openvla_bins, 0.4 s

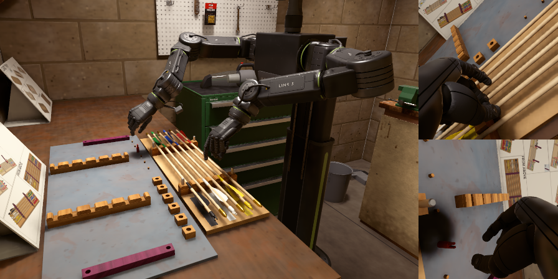R -255 -26 1052, -42 70 57, -56 29 -77, 11, tips 13 23 104, 13 55 105, 6 37 62, -9 33 55, -18 33 50. L 31 47 884, -1 93 37, 90 -15 40, 14, tips 13 -35 105, 20 -81 105, 5 -42 105, -9 -34 56, -18 -32 50. Base. Camera 445, 1 -93 -36

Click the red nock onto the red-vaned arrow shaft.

128 156 138 128 128 128 35 128 128 128 128 128 128 128 128 128 128 128 128 128 128 128 128 128 128 128 128 128 28 128 128 128 128 133 128 128 128 128 128 128 128 128 128 128 128 128 128
